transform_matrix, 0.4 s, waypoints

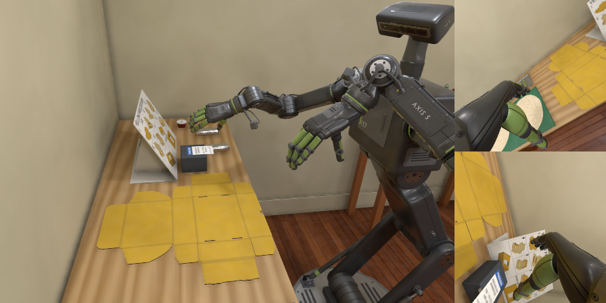R 605 -281 1036, 38 -53 -76, 90 39 18, 96, tips 15 -12 123, 21 106 124, 4 106 125, -13 107 122, -28 104 102. L 407 275 1199, 0 0 -100, -100 0 0, 96, tips 15 12 123, 21 -106 124, 4 -106 125, -13 -107 122, -28 -104 102. Base. Camera 714 904 1565, -14 -87 -47, -99 15 2
right matrix: -0.195 0.904 0.380 0.605 0.756 0.386 -0.530 -0.281 -0.625 0.184 -0.758 1.036; gripper: 0.096; thumb: 0.015 -0.012 0.123; index: 0.021 0.106 0.124; middle: 0.004 0.106 0.125; ring: -0.013 0.107 0.122; little: -0.028 0.104 0.102
left matrix: -0.001 -1.000 -0.002 0.407 -1.000 0.001 -0.001 0.275 0.001 0.002 -1.000 1.199; gripper: 0.096; thumb: 0.015 0.012 0.123; index: 0.021 -0.106 0.124; middle: 0.004 -0.106 0.125; ring: -0.013 -0.107 0.122; little: -0.028 -0.104 0.102
base: 0.000 0.000 0.000

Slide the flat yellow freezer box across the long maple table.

right matrix: -0.208 0.977 0.053 0.579 0.945 0.214 -0.248 -0.279 -0.254 -0.001 -0.967 0.986
left matrix: -0.001 -1.000 -0.001 0.407 -1.000 0.001 0.000 0.275 0.000 0.001 -1.000 1.199
